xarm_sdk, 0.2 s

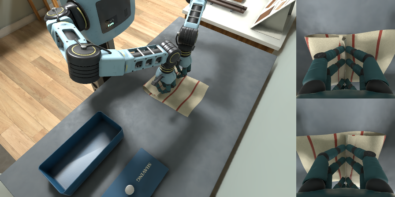R 448 -67 42, 0 0 -100, -100 3 0, 0, tips 18 -7 131, 19 9 131, -19 8 131, -19 -7 131. L 454 57 42, -1 0 -100, 100 -3 -1, 0, tips 18 6 130, 19 -10 130, -19 -8 130, -19 8 130. Base. Camera 697 -521 718, -33 45 -83, 79 61 1
right.set_servo_cartesian([448.4, -67.1, 42.4, 179.7, 0.1, -91.9])
right.set_gripper_position(0)
right.move_thumb(18.3, -6.6, 130.7)
right.move_index(18.6, 8.6, 131.0)
right.move_middle(-18.6, 8.2, 131.0)
right.move_ring(-18.6, -7.4, 131.2)
left.set_servo_cartesian([454.1, 57.1, 42.0, -179.5, 0.1, 88.1])
left.set_gripper_position(0)
left.move_thumb(18.5, 6.3, 129.9)
left.move_index(18.6, -9.6, 129.8)
left.move_middle(-18.6, -8.3, 129.8)
left.move_ring(-18.6, 7.5, 130.5)
base.move(0.0, 0.0, 0.0)

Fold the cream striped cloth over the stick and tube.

right.set_servo_cartesian([449.1, -67.8, 41.7, 180.1, 0.0, -91.9])
right.set_gripper_position(135)
right.move_thumb(18.3, -17.6, 130.7)
right.move_index(18.6, 17.6, 131.0)
right.move_middle(-18.6, 18.2, 131.0)
right.move_ring(-18.6, -17.4, 131.2)
left.set_servo_cartesian([453.9, 57.7, 41.2, -179.9, 0.0, 88.2])
left.set_gripper_position(136)
left.move_thumb(18.5, 18.3, 130.9)
left.move_index(18.6, -17.6, 130.8)
left.move_middle(-18.6, -17.3, 130.8)
left.move_ring(-18.6, 17.5, 130.5)
base.move(0.0, -0.1, 0.0)
